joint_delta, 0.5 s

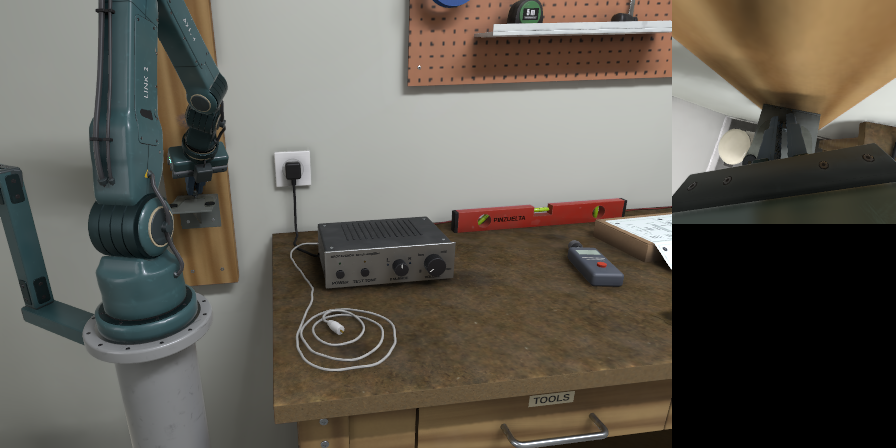R joints -15 10 139 -27 1 -37, 331 220 1004, 33 56 -76, 86 -51 0, 9. Camera -396 -538 1271, 82 46 -34, 48 -88 -3

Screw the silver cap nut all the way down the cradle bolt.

R282464531814421924499
